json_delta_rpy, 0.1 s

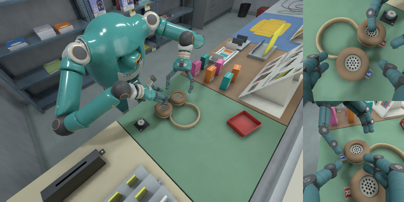R 437 -26 101, 15 80 -58, 98 -19 -1, 39, tips 0 -30 145, 12 26 146, -12 26 146. L 459 61 91, 28 -51 -81, -88 -48 0, 98, tips 0 58 146, 12 -57 147, -12 -57 147. Base. Camera 775 -363 578, -54 41 -74, 68 73 -10

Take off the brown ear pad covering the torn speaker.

{"right": {"position": {"x": -0.6, "y": -0.6, "z": -0.9}}, "left": {"position": {"x": 0.3, "y": -0.4, "z": -1.3}}}
